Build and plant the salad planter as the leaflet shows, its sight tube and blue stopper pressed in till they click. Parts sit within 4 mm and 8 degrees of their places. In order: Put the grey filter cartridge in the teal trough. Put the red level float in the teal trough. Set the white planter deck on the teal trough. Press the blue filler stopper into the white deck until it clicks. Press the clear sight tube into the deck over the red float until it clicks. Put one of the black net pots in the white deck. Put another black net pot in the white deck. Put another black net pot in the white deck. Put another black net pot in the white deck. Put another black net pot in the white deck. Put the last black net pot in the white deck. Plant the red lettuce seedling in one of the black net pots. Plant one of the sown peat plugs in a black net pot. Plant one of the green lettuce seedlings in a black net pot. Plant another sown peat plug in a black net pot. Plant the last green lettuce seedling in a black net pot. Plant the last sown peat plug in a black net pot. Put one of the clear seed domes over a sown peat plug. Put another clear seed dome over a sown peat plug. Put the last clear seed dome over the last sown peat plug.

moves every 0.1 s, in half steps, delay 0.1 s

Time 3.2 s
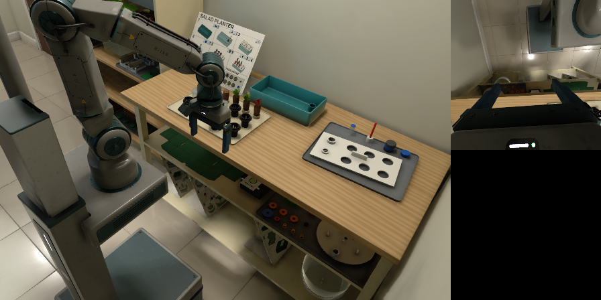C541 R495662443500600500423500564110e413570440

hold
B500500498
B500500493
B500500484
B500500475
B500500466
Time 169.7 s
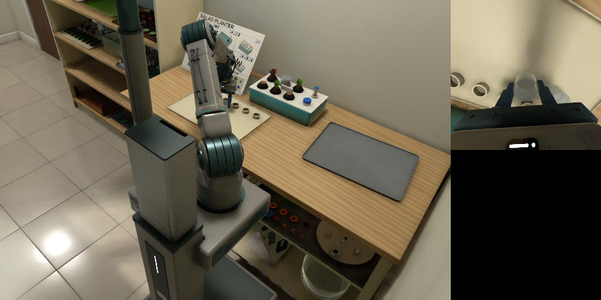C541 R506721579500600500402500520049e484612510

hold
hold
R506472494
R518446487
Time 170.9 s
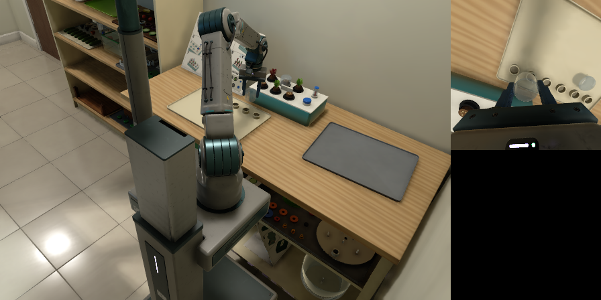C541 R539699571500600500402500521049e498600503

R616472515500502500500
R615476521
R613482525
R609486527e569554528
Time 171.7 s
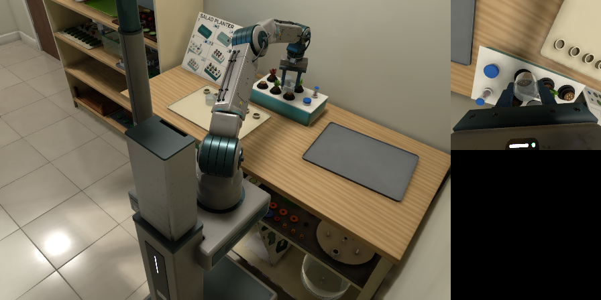C541 R580692578499600500403500522049e525615511

hold
hold
hold
R502512504494500500500
R504524506486500502500
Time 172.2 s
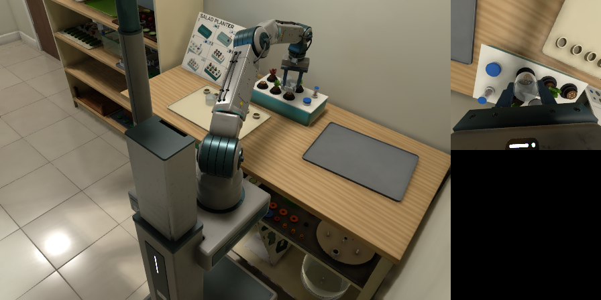C541 R580692579500600500403500522049e526616512

R504532508480500503500
R504530506482500505500
R500522502488500504500
R500514500
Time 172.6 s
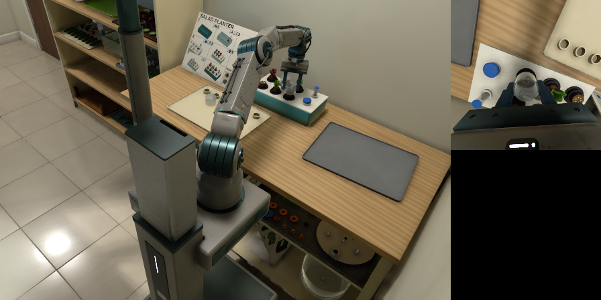C541 R581697580498599489403500522049e531627516

R498506498
R498502496
R498502496
R498502496
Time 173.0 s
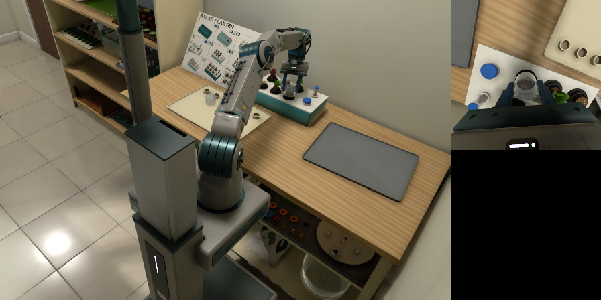C541 R581699580497599486403500523049e532629517

R500504496506500498500
R500506496514500496500
R498506496518500497500
R498504496516500496500
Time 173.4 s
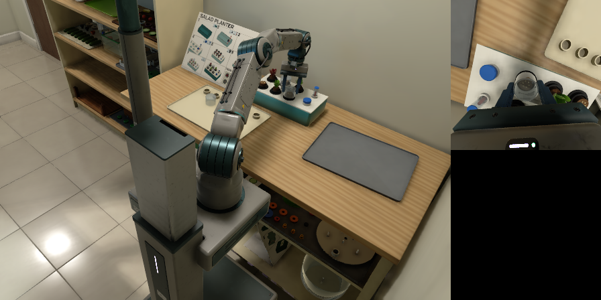C541 R580700579498600491403500523049e529625516

R500506500512500496500
R502506500508500496500
hold
hold
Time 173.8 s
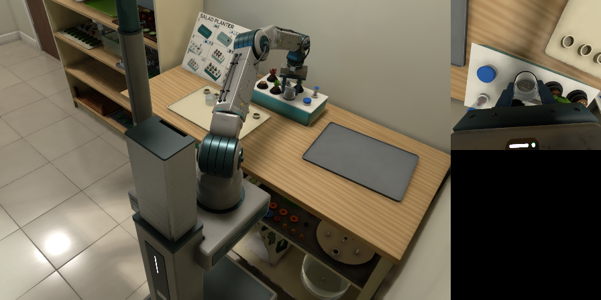C541 R580701579500600500403500522049e526619513

hold
hold
R500500500500500500511
hold
hold
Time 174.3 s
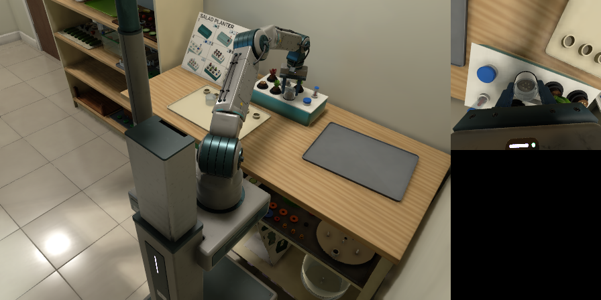C541 R580701579501600500403500522051e526619513

hold
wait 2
R500470500
R496440502
R482424503
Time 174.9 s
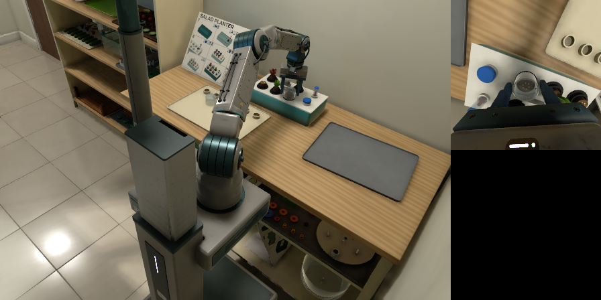C541 R580700579500600500403500522060e526618513

R458438505500500500505
R426462512e446468490
R400484515502498500500e432468494
R385500517e426470492
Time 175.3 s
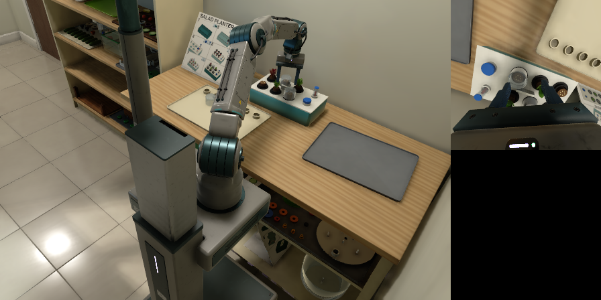C541 R573687580501600500403500523065e521612510

R388508515502498500500e432474490
R390518515502500500500e434484492
R390528515502500500500
R390532515502498500500
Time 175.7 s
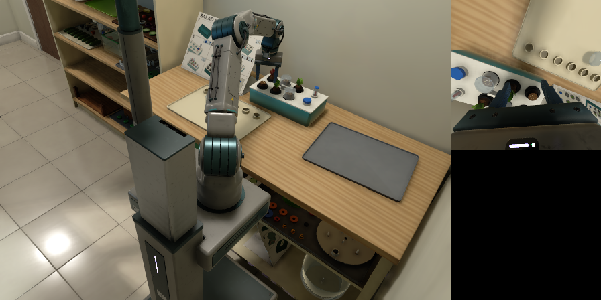C541 R550689583501600502402500522065e507607509

R390532515504498500500
R391530517
R391530517504498498500
R391534517
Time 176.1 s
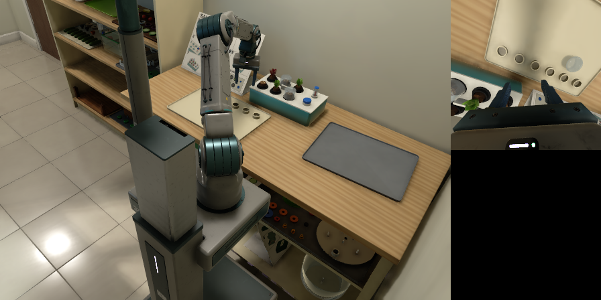C541 R528695587501600504402500521065e495606508

R392536515
R394538513502500500500e444522504
R400540513e444524504
R418534512e454524505
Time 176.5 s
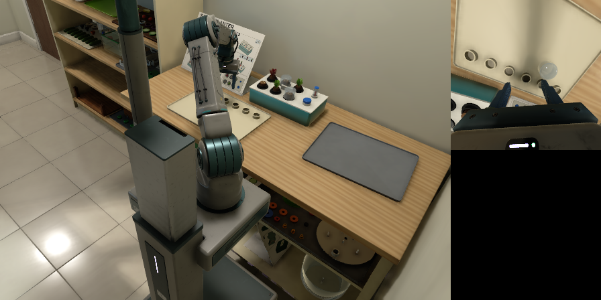C541 R506702590502600506402500520065e484609508

R440526510
R468514505
hold
R498500500502498500500
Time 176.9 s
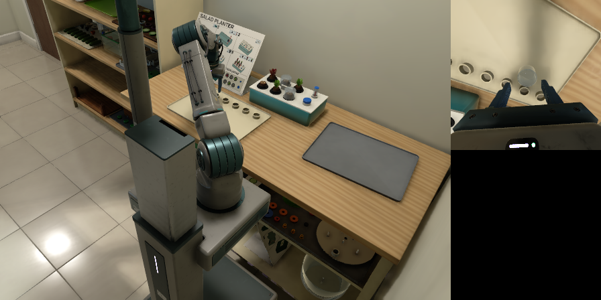C541 R493708592502600506402501520065e477613509

hold
hold
hold
R502518498
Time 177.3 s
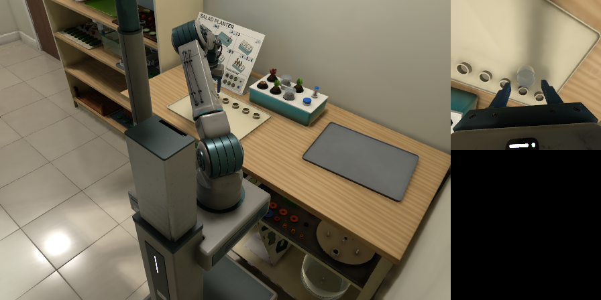C541 R493708592502600507402500519065e477613509

R500538498500502502500
R500554500
R500552502
R500542500
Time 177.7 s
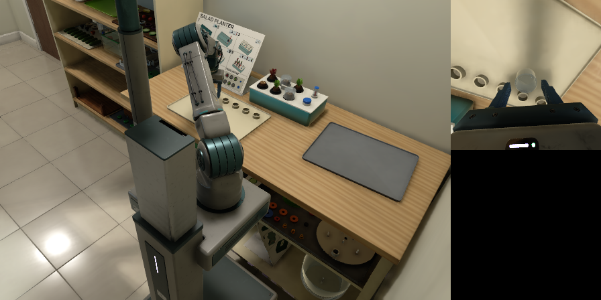C541 R493716592501600507402500520065e477615511

R500526500
R502512498
hold
R500500500
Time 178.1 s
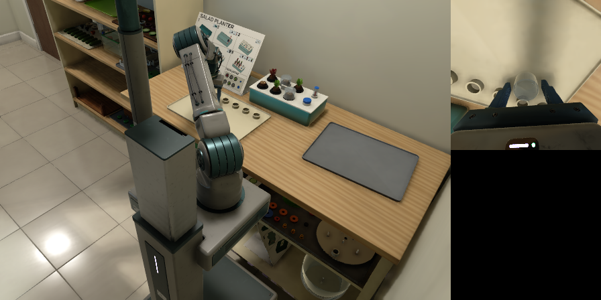C541 R493721592501600507402500520065e477619513

R500500500500500500481
R500500500
hold
hold
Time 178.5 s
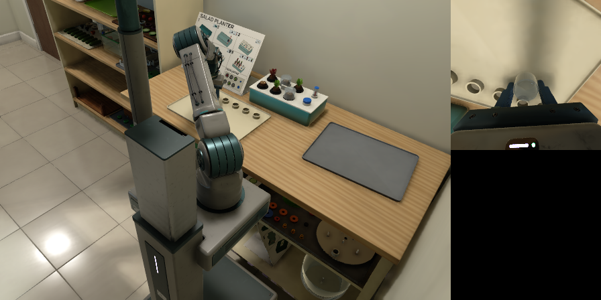C541 R493721592501600507402500520049e477619513

hold
R500500500500500500495
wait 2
R508470500
R520444503
R548426507500498500500
R576434510
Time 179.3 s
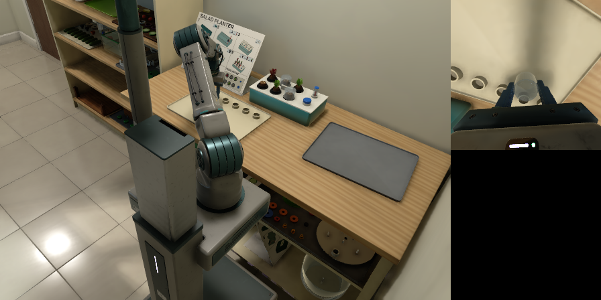C541 R494715592501600507402500520048e479616511

R596438515500496500500
R602444515500496500500e552492505
R604448515500494500500e554500510
R604456515
